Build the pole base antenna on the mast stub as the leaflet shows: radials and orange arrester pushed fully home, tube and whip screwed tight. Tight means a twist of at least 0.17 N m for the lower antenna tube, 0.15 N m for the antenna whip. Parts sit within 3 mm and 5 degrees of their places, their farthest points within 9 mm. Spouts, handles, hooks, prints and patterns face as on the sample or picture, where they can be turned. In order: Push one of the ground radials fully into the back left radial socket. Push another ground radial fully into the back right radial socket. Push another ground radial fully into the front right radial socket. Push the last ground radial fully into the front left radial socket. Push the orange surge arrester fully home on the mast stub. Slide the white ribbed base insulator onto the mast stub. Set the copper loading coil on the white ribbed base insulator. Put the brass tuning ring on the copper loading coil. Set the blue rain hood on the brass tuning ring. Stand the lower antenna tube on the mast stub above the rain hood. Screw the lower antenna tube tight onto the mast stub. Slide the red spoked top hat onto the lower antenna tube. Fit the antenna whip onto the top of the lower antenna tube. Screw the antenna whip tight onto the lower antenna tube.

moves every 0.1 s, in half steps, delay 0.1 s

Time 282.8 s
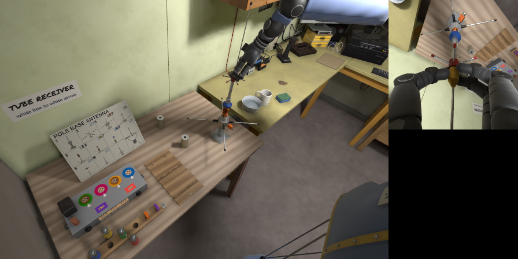C548 R560640466461591512471500404010t500483658i515515659m485514659e700560456

R498494498502504502500t500513492i500487494m500488494
R498494500502506502500t500506497i500494498m500495498
R496494500t500499500i500501500m500501500
R496494500502504502500t500498500i500502500m500501500
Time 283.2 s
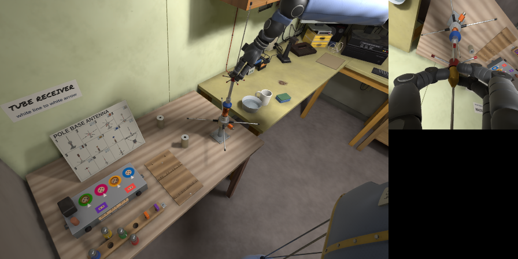C548 R560640466461591513469500405011t500482659i515516660m485515660e700560456

Rt500497499i500503499m500502499
Rt500496499i500504500m500503499
R498494498500498502500t500490500i500510500m500511499
R500492498t500487502i500516500m500515500
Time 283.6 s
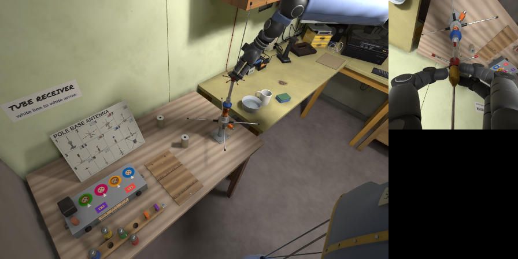C548 R559640467461591514468501405017t500479658i515519659m485518660e700560456

R504482494500498498500t500490502i500511501m500511501
R508472490t500495501
R520468486498500494500t500499499i500500501
R536470482498498492500i500499500
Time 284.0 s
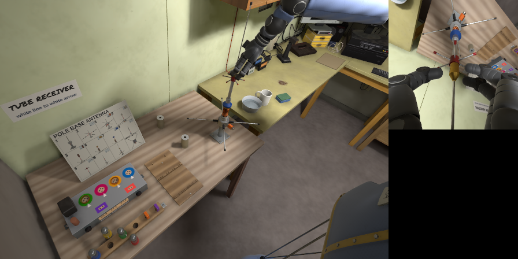C548 R561636466461591513469501405042t500467660i515532660m485531660e701560455

R552472484500486494500
R566478491500474498500
R580488503498462500500
R584494513498456500500
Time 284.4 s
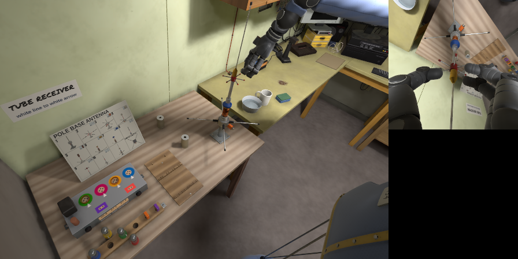C548 R573631464462592508482501402042t500467659i515532660m485531660e709563453

R570498519500460498500
R548498518500470498500
R522498510500484498500
R506498500
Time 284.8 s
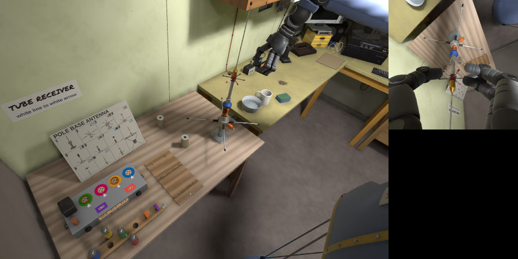C548 R586631468461592497509501400042t500467659i515532660m485531660e722571449

hold
hold
hold
hold
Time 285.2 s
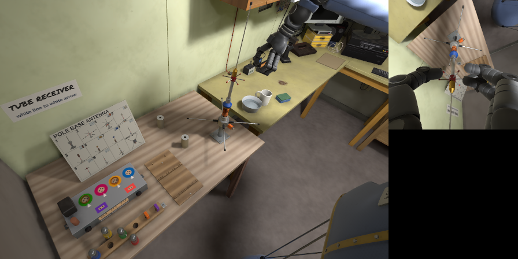C548 R586631468462592497509501400042t500467659i515532660m485531660e722572449

R502496498
R502496498
hold
hold
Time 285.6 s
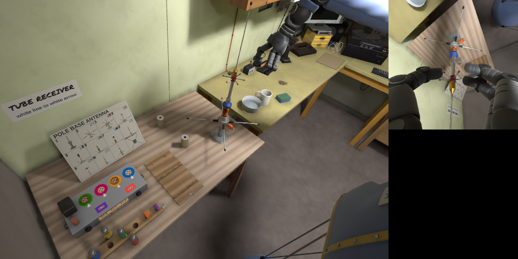C548 R587631469462592497509501400042t500467659i515532660m485531660e723572449

hold
hold
hold
hold
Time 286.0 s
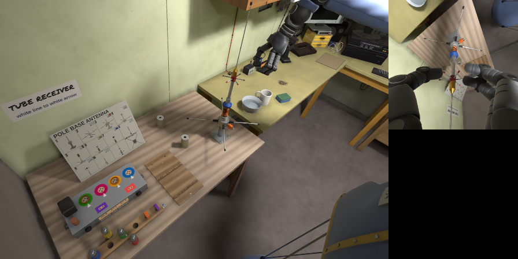C548 R587631469462592497509501400042t500467659i515532660m485531660e722572449

hold
hold
hold
hold
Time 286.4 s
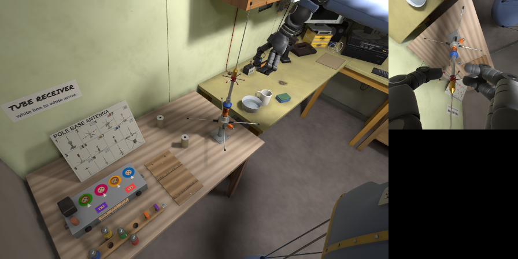C548 R587631469462592497509501400042t500467659i515532660m485531660e722572449

done
